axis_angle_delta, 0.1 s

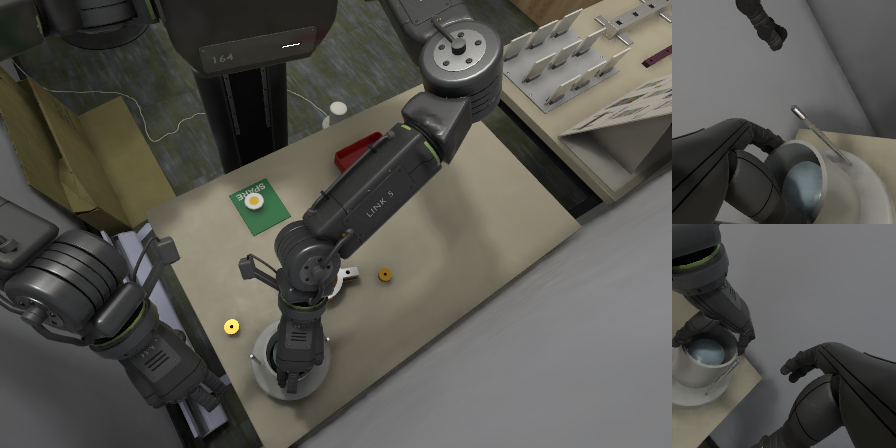R 562 -228 202, 0 0 -100, 93 37 0, 73, tips 12 -4 105, 20 83 106, 5 82 106, -8 34 56, -18 33 50. L 581 -110 113, 0 0 -100, -91 42 0, 79, tips 13 9 104, 20 -84 106, 5 -83 105, -8 -35 50, -18 -34 46. Base. Camera 640 -125 722, -35 24 -90, 38 92 10

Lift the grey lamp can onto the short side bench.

right position: 0.0 0.0 0.0; gripper: 7.3; thumb: 0.0 0.0 0.0; middle: 0.0 0.1 0.0; ring: 0.0 0.0 0.0; little: 0.0 0.0 0.0
left position: 0.1 0.0 2.1; gripper: 6.4; thumb: 0.0 -2.5 0.3; index: -0.1 1.1 0.2; middle: 0.0 1.5 -0.1; ring: 0.0 -0.1 -0.1; little: 0.0 0.0 -0.1
base: 0.0 0.0 0.0
